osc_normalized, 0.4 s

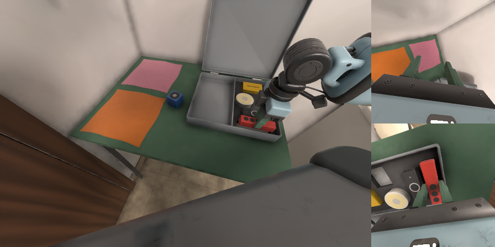R 403 -328 63, 1 0 -100, -86 51 0, 29. L 729 93 397, 62 -9 -78, 42 -81 42, 59. Base. Camera 215 -19 416, 56 -15 -81, -27 -96 0

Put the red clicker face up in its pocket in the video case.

[0.013, 0.007, -0.036, 0.000, -0.001, 0.024, 0.58, 0.000, 0.000, 0.000, 0.000, 0.000, 0.000, -0.08, 0.000, 0.000, 0.000]
